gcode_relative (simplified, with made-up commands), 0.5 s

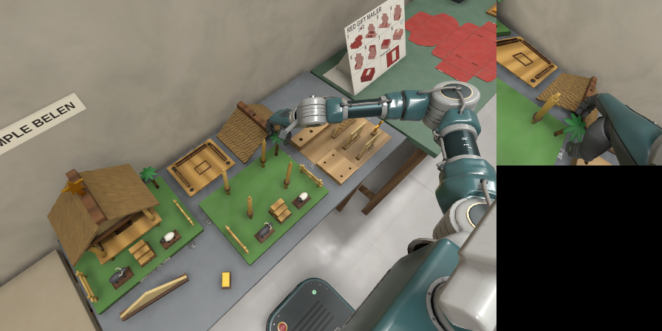R 579 -250 133, -2 -2 -100, 100 0 -2, 54, tips 15 12 125, 24 81 125, 6 81 126, -9 41 58, -20 39 54. Base. Camera 213 198 897, 39 -33 -86, -67 -74 -2

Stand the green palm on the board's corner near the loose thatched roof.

G91 G1 X0.0 Y-0.1 Z-7.7 A0.0 B0.0 C0.0 S38.6
